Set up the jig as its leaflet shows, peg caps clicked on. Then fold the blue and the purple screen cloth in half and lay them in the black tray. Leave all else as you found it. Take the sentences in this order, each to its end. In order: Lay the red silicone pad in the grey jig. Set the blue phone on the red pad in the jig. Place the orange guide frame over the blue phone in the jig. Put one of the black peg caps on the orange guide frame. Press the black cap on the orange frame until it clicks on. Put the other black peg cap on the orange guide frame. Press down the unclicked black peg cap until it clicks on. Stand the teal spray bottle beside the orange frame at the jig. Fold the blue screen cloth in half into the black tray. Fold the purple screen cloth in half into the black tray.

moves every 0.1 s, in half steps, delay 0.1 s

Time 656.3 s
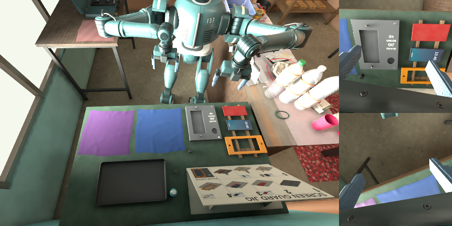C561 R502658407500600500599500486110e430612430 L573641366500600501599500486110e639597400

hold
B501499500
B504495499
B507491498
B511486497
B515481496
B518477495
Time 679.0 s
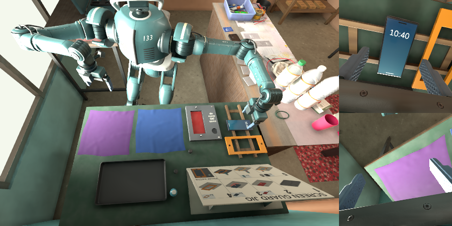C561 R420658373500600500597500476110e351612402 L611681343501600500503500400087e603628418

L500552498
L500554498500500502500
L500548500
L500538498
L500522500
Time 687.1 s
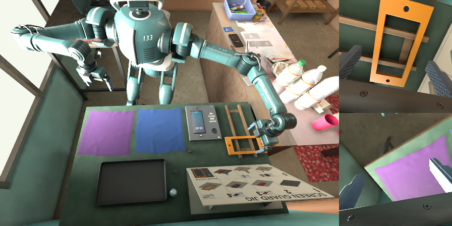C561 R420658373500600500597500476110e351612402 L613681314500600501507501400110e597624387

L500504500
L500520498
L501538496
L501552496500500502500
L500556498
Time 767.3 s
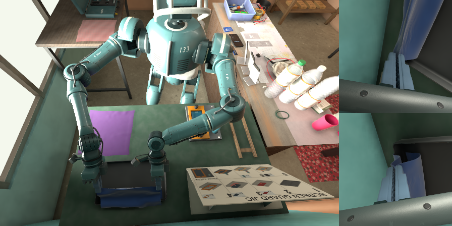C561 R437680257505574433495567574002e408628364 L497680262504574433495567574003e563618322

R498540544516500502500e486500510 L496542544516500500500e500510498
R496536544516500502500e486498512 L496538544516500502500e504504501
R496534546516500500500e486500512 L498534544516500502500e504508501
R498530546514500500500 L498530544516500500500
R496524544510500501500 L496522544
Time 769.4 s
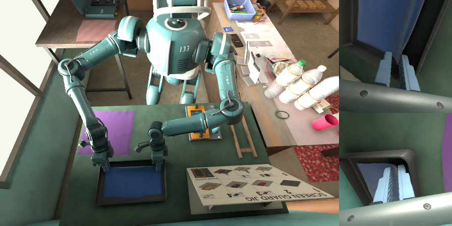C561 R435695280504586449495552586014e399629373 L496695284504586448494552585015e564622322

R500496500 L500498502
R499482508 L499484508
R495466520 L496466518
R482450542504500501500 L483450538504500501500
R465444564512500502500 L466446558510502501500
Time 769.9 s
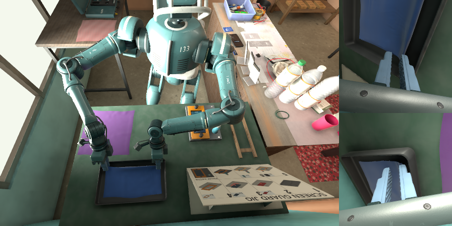C561 R435691281504586449495552586014e397628375 L495691285504585448494552585015e565621322

R442460583522502501500 L443458575520504501500
R427484591530504502500e462474557 L426482583530504502500e471494504
R416498596534504503500e464478558 L413496587536504503500e430506509
R416500596534504503500 L414502585534504501500
R416502596534504501500 L413502587532506500500
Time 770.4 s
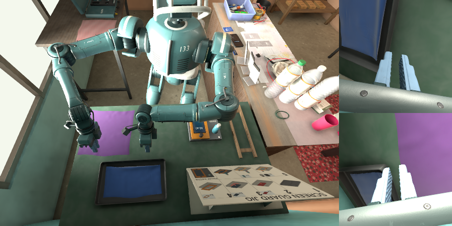C561 R420683302501594466497534594014e387621389 L481683305501594466496534594015e554617323

R416502596534504501500 L414500585532506500500
R421502590532504500500 L421502580532504500500
R428502581530504500500 L430500571528504502500
R445500561522502501500 L448500554520502501500
R464500542516502500500 L465500536514502500500
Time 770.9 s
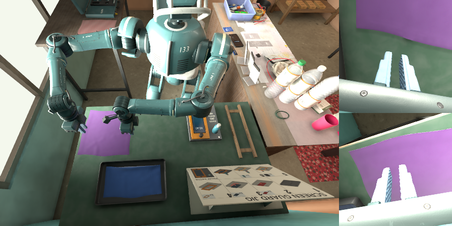C561 R400683326501600493500507600014e381620403 L460683326500600494501506600015e535622329

R483500518 L484500516
R495500505
L500500498
hold
R498504498500500502532 L500504498500500500532
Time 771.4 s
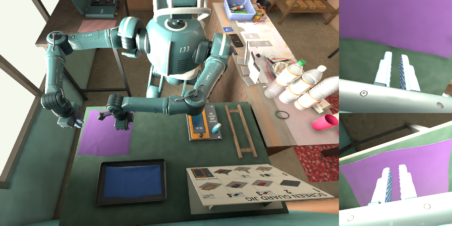C561 R395683332501600500501499600014e381620405 L455683331500600501502499600015e530623331

R497518495 L500518502
R497536495 L499536508500498502500
R495550493500498500500 L497552510
R495554493 L499556510
R497548495e501508490 L499548508
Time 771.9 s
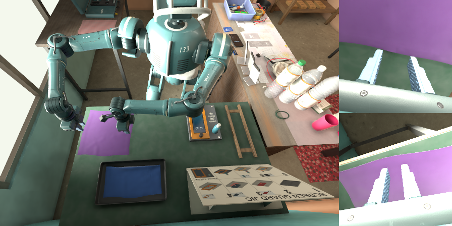C561 R394691330500600501500499600025e381622404 L455691333500600501501499600047e530627331

R496536499e503504492 L499538506
R498526500 L500528502
R500524500 L500524500
R500514500 L498514500
R500506500 L500506500
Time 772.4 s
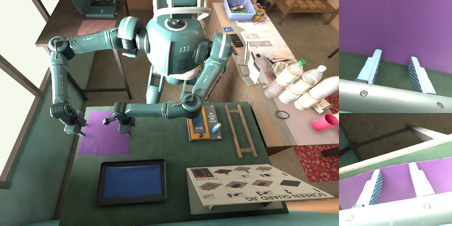C561 R393699330500600500500500600046e382624402 L455700333500600501501499600047e529632332

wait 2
R500506500500500500491 L500504500500500500491
L500506500
hold
R500508500502500500491 L500506498500498498491
hold
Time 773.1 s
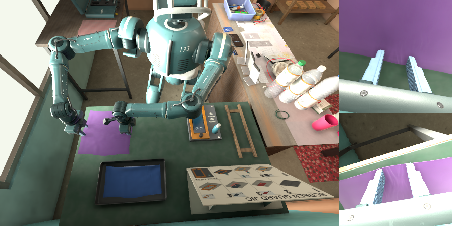C561 R393699330500600500500500600038e381624402 L455700334499600501501499600038e529632332

R500508502502500498491 L500508498500500500491
hold
R499508504500500500491 L502506500500500500491
hold
R500508502502500500494 L500508502500500498494
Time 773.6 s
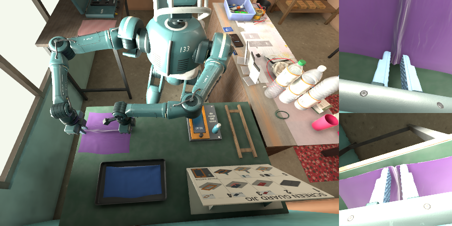C561 R394699330500600500500500600014e382624402 L454700333499600500500500600015e529632332

hold
R498508502502500498497 L500508502500502498497
L500506502
R500508502500500500497 L502506500500500500497
hold
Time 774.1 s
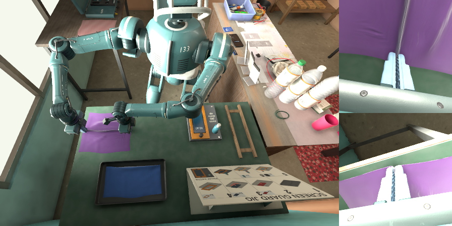C561 R394699330500600500500500600002e382624402 L454700333500600500500500600003e529632333

hold
L500508500
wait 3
R498492502 L500492500
R498472502 L500472498
R500444502 L500444498
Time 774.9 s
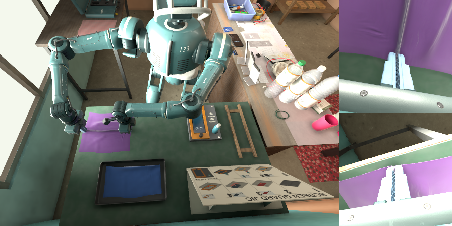C561 R393698330500600500500500600002e381624402 L454698333500600500500500600003e529632332

R500422502498500500500 L500424498498500500500
R500412500496500499500 L500412498
R500410500 L500410498498500498500
R501410496498500502500 L503408494496500499500
R503410490498500502500 L506410489496500499500
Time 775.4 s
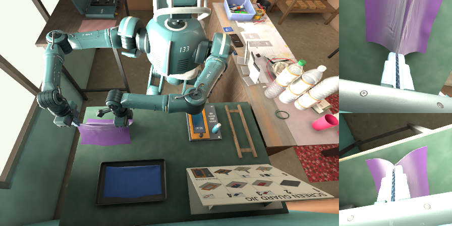C561 R393677330500600498500502600002e380619406 L454677333500600498500502600003e530621332

R514420472492500499500 L516418472492498499500
R525430449486498500500e512472473 L527430449486498498500
R540456425478498499500 L540454425478498499500
R551478404470498500500 L551478406470498500500
R555496394468498500500 L556496397468498498500
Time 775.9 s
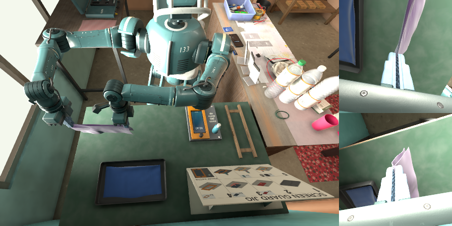C561 R400660318500599485499515599002e383613401 L461660320500599485499515599003e535610330

R555504394470498500500 L556504397470498498500
R554506396470498498500 L556506399470498498500
R557508395468498498500 L556504397470498498500
R555508394468498498500 L556504399470496498500
R555508394470498498500e538508445 L556504399470498498500
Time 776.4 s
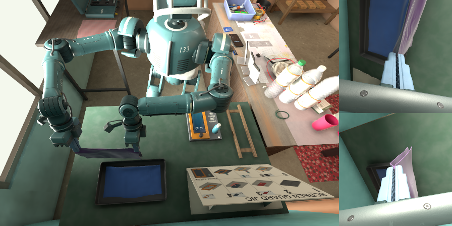C561 R414660290502591460497540591002e389614386 L475661293502591459497541591003e548607326

R555508394470498498500 L558504399470498498500
R557506395468498500500 L558502399470498498500
R554506396470498500500 L556502401472498498500
R552504396470498498500 L556502403472498498500
R549504406472498498500 L550502412474498498500
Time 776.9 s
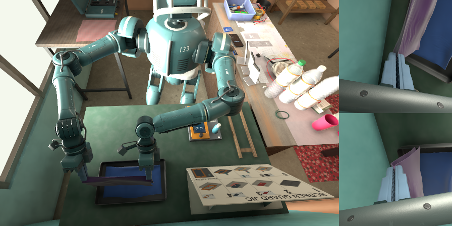C561 R429662263504578437496563578002e401618371 L490662266504577437497563577003e558608324

R539504423476500499500 L542502427478498499500
R526502443482500500500 L529500449484498498500
R517504462488500498500 L520500468488498498500
R506502483 L510500485
hold
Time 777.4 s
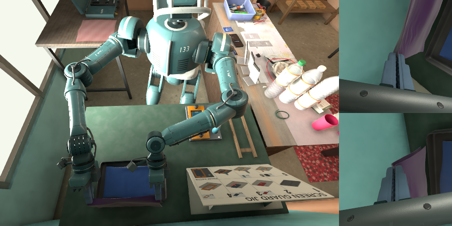C561 R437662247505567426496574567002e413623361 L498662251505567426496575566003e562611323

R498500500
L500500500
hold
hold
hold
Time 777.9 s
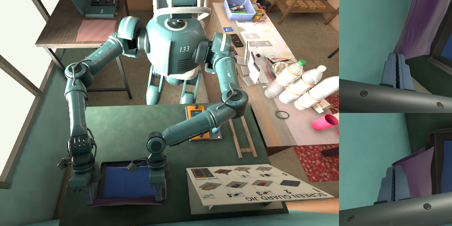C561 R437662247505567426496574567002e414623360 L498662251505566425496575566003e562611323

hold
hold
hold
R497516504 L499516504
R499532510 L501532508
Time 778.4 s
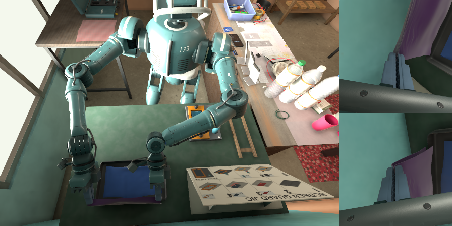C561 R437662247505567426496574567002e414623360 L498662251505566425496575566003e562611323

R498548518504500501500 L500548518504500501500
R496550528508500501500 L498550526508500501500
R497554538512500502500 L497554538512500502500
R496554546514500502500e477504517 L498554544514500500500
R496552548516500502500 L498552546516500500500
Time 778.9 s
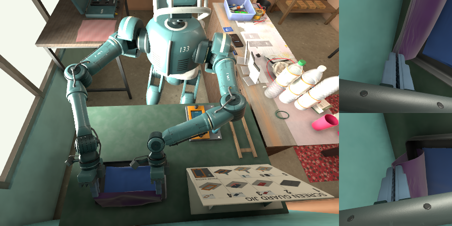C561 R437675253505571430496570571002e410627363 L497675258505571430496570571003e563616322

R496550548516500502500 L498552548516498500500
R496548548518500500500 L498550548516498502500
R495546550518500500500 L498546548518500502500
R495540550518500502500 L498540548518500500500
R495536550516500502500 L497536550516500500500
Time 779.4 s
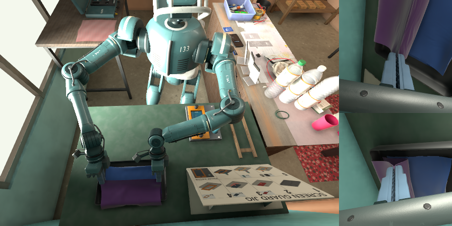C561 R436688266504581441495559581002e405628367 L497688270504581441495559581003e564620322

R495528550514500502500 L495528550512500500500
R496522548510500501500 L496522548510500501500
R496514542 L497514540
R498508532 L500508530
R498502518 L500504516
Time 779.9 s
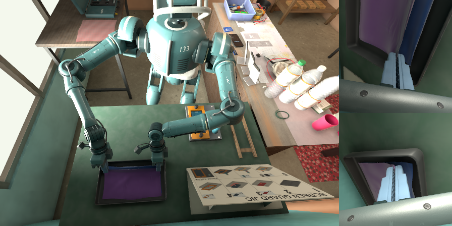C561 R435694278503585448495552585002e400629372 L496693282504585448495552585003e565623322

R499500506
L500500500
hold
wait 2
R500500500500500500512 L500500500500500500512
hold
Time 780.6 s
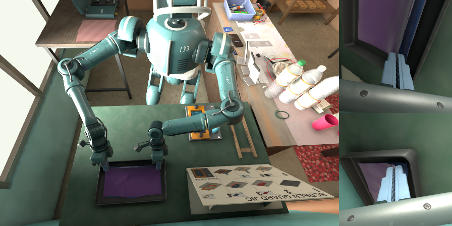C561 R435694279504586448495552585002e399629373 L496694284504586448495552585003e565623322

hold
hold
R499492504 L499492504
R499478510 L499478510
R499456522e484470514 L499456522
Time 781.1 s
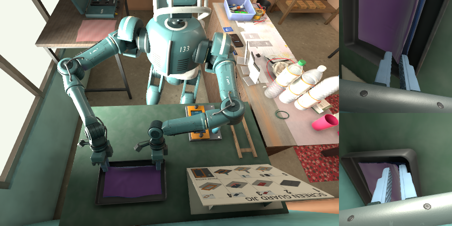C561 R435693280504586448495552585014e398629373 L496693284504586448495552585015e565623322

R499436536502500500500 L497434536502500500500
R495424550510500501500 L495426550510500499500e510454503
R494426558520500501500 L494428558520500501500e505452505
R495440552524498501500 L495442552524500501500e505464505
R499460538520498501500 L497460538520500501500e506482503
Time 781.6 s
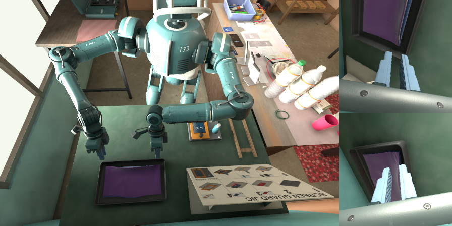C561 R434676291503590456495544590014e393620379 L495676295503590456495544590015e567613323

R499478522512500502500 L499478522512498502500
R499492508506500501500
L500498502
hold
hold
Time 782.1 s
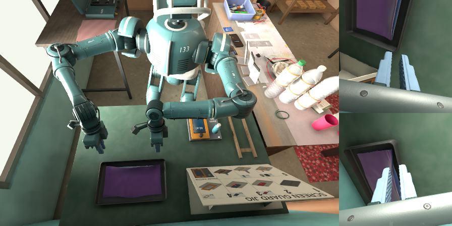C561 R434672295503593463494537593014e393616380 L495672300503593463494537593015e568611323

R499488520506500501540 L498488518506500499540
R496474542514500502540 L496474542514500500540
R495456568522500501540 L495458568522500501540
R493448580526500502540 L493450580526500503540
R494454572524500503536 L494456572524500503535
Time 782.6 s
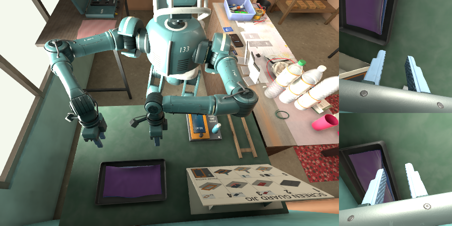C561 R433665305502597474494526596038e391613383 L494665310503596474494526596040e568609323

R495468550518500502500 L495468550518500500500
R499484524 L499484524510500499500
hold
R500500502502500500500
hold
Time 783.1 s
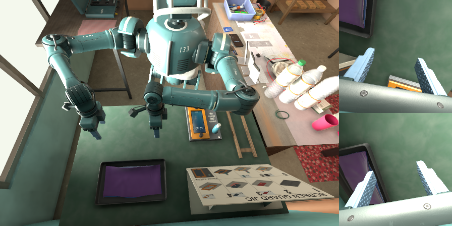C561 R433659314501599484494516598070e390610386 L494659319502599484494516599070e568606324

hold
hold
hold
hold
hold
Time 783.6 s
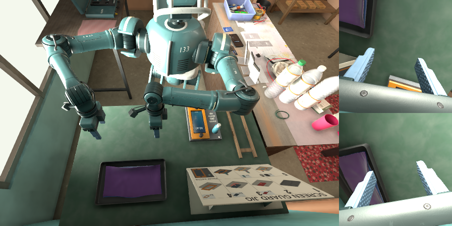C561 R432660314501599484494516599070e390610386 L494659318502599484493516599070e568606324

hold
hold
hold
hold
hold
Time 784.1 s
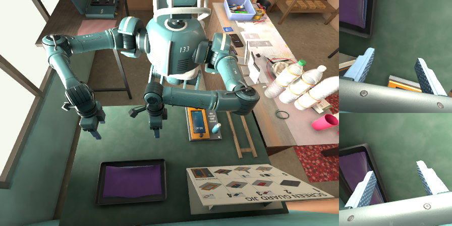C561 R432660314501599484494516599070e390610386 L494659318502599484493516599070e568606324

done
